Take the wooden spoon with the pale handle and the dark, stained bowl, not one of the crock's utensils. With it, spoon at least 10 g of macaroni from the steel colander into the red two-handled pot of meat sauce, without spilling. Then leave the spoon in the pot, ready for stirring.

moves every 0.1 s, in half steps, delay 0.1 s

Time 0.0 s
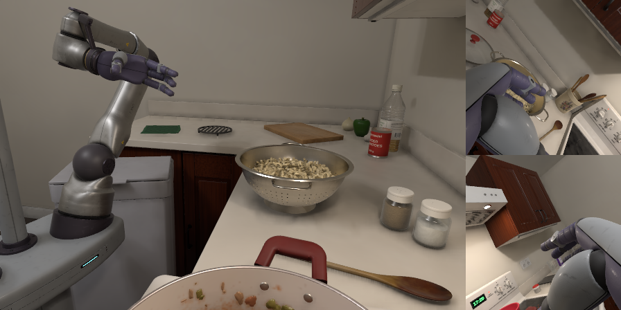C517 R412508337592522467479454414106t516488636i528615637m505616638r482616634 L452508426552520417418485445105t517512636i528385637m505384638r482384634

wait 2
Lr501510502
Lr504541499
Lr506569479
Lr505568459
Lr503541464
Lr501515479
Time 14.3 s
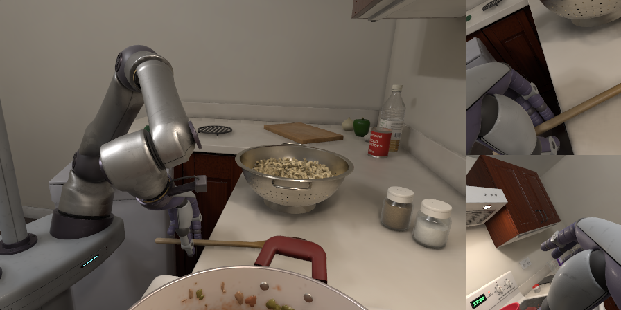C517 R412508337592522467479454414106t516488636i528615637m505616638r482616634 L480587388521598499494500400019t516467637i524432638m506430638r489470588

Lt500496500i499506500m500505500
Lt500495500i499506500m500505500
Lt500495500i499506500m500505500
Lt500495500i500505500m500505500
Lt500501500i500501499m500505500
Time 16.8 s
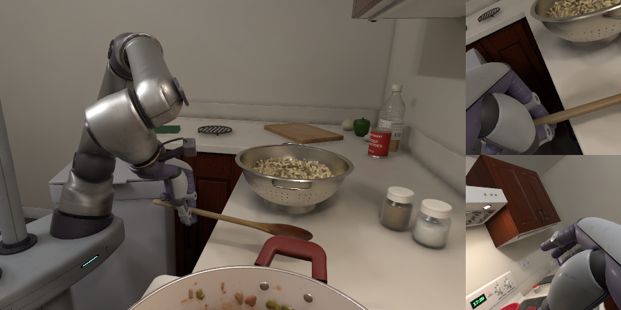C517 R412508337592522467479454414106t516488636i528615637m505616638r482616634 L479571388523597496486500401000t516453635i523444638m505447635r489472570

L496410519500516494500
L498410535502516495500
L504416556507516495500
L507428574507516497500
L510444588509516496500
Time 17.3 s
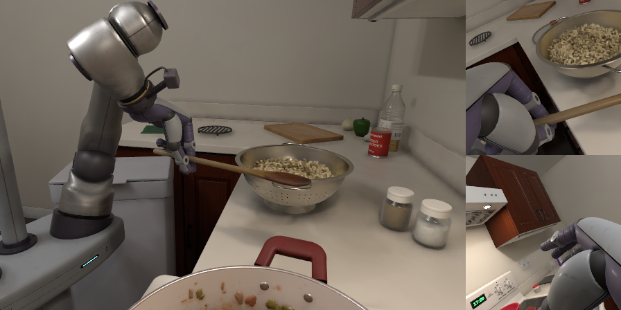C517 R412508337592522467479454414106t516488636i528615637m505616638r482616634 L478547396527596495472502404000t516453635i523444638m505447635r489472570

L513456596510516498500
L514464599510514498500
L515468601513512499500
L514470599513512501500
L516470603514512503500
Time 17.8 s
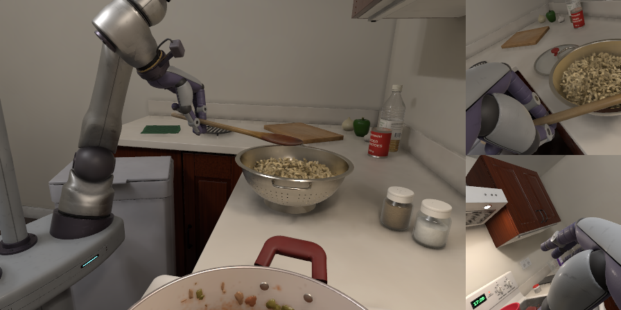C517 R412508337592522467479454414106t516488636i528615637m506616638r482616634 L482535423528596499458511410000t516453635i523444638m505447635r489472571

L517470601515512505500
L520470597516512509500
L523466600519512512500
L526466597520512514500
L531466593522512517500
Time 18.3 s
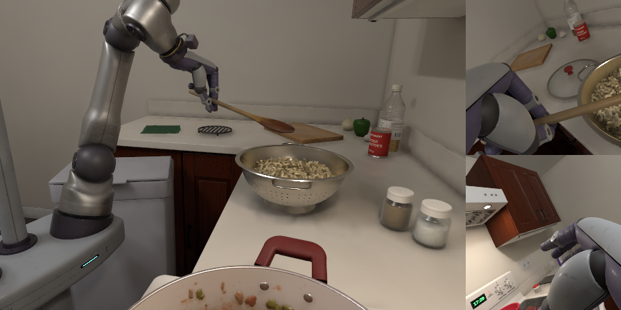C517 R412508337592522467479454414106t516488636i528615637m505616638r482616634 L486527451521597511447521418000t516452635i523444638m506447635r489472571

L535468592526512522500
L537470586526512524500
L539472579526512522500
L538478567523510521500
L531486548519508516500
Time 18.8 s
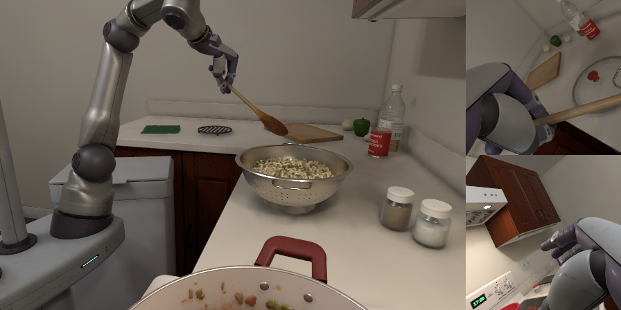C517 R412508337592522467479454414106t516488636i528615637m506616638r482616634 L495518477503595531433525430000t516452635i523444638m505447635r489472571

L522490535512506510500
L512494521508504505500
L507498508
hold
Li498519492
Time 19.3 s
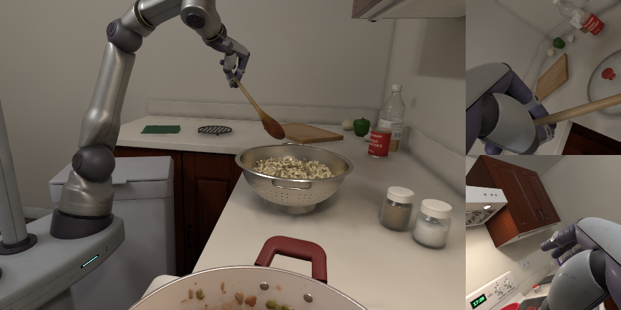C517 R412508337592522467479454414106t516488636i528615637m505616638r482616634 L500515486495591541428525436000t516452635i523444638m506447635r489472571

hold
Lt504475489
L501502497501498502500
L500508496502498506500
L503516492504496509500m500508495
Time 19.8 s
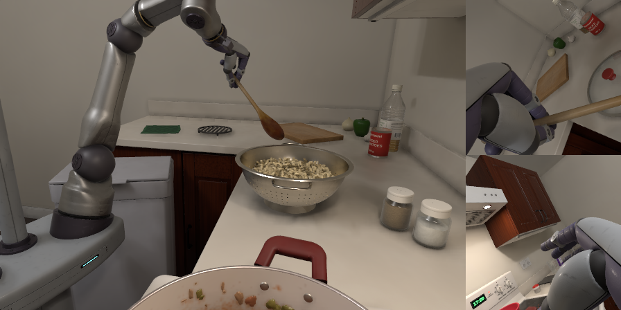C517 R412508337592522467479454414106t516488636i528615637m506616638r482616634 L500515486495591541428525436000t516453636i523445638m505448634r489472571

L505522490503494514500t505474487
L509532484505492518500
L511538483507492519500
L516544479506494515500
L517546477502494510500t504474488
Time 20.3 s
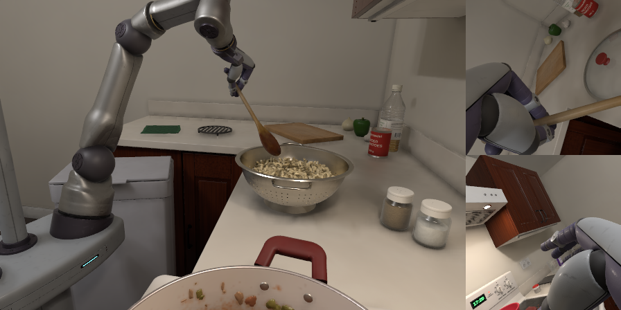C517 R412508337592522467479454414106t516488636i528615637m505616638r482616634 L501523482480587545429518433000t516453635i523445638m505448634r489472571

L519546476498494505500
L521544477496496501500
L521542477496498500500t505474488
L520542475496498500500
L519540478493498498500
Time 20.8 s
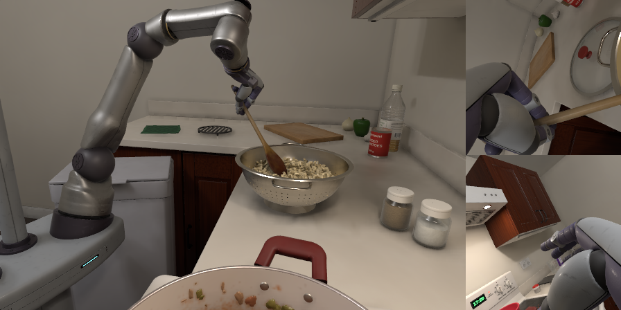C517 R412508337592522467479454414106t516488636i528615637m506616638r482616634 L506535476474586543431514429000t516453635i523445638m505448634r489472571

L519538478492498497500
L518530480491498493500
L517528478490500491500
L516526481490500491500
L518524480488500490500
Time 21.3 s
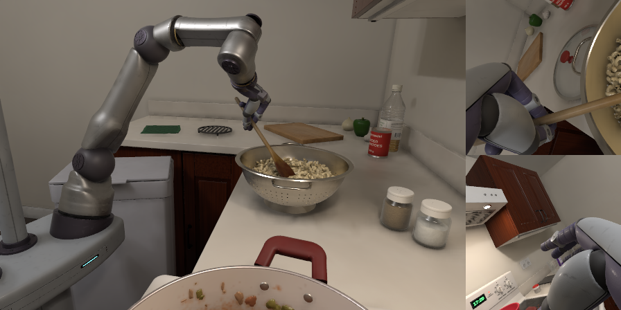C517 R412508337592522467479454414106t516488636i528615637m505616638r482616634 L511544470477590536432512427000t516453635i523446638m505448634r489472571

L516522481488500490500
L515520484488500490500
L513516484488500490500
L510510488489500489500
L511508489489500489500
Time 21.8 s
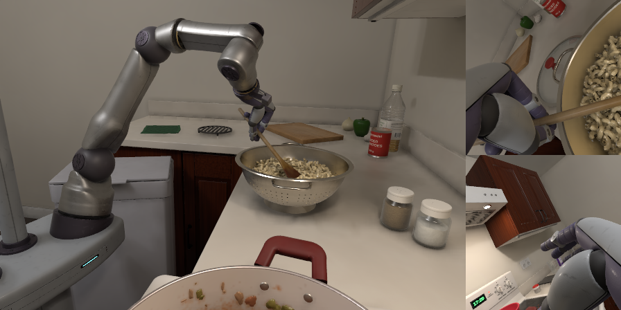C517 R412508337592522467479454414106t516488636i528615637m506616638r482616634 L516550464486596526433510426000t516453636i523446638m506448634r489472571

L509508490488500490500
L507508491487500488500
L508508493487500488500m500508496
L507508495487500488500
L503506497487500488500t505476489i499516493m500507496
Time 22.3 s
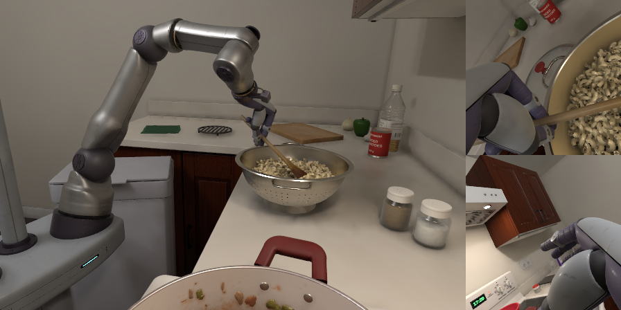C517 R412508337592522467479454414106t516488636i528615637m505616638r482616634 L519553461496599515434509425000t516453636i523446638m506448634r489472571

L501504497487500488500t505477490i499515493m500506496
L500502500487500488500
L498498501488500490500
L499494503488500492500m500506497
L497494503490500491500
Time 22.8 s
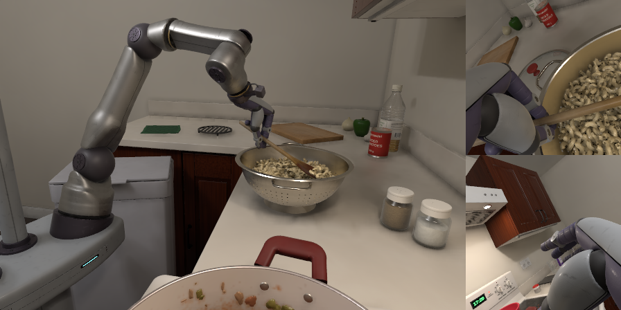C517 R412508337592522467479454414106t516488636i528615637m506616638r482616634 L520554460507600503435507424000t516454636i523445638m506448635r489472571

L495494504490500491500
L496492506488500490500
L496490506488500490500
L493490505488500490500
L494490507488498490500
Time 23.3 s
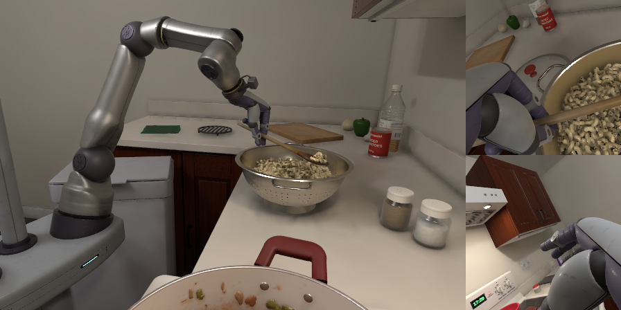C517 R412508337592522467479454414106t516488636i528615637m506616638r482616634 L519552461516599493435505424000t516454636i523445638m506448635r489472571

L495490508488500490500
L494488507487500488500
L494486507487500488500
L496488506488500490500
L497488503489500489500
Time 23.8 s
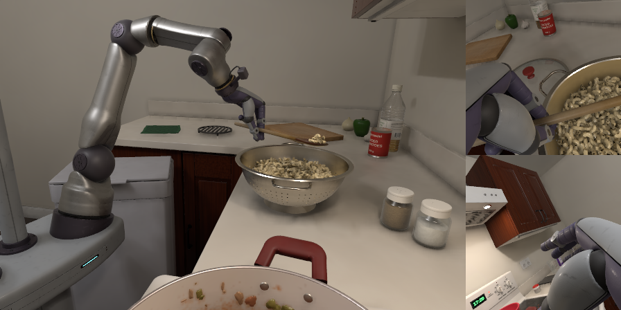C517 R412508337592522467479454414106t516488636i528615637m505616638r482616634 L518549462526595482436503423000t516454636i523445638m506448635r489472571

L497492503490500491500
L499494503
L501498502497500497500
L500498500
hold
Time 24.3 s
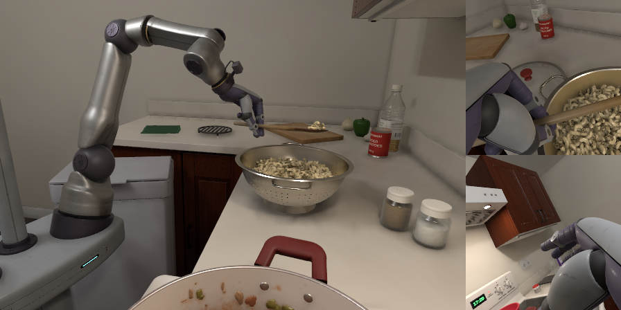C517 R412508337592522467479454414106t516488636i528615637m505616638r482616634 L518547463532591475436501423000t516454636i523445638m505448635r489472571

hold
hold
Li499515494
L499498503501500502500
L495496510503502503500t505475489m500507496
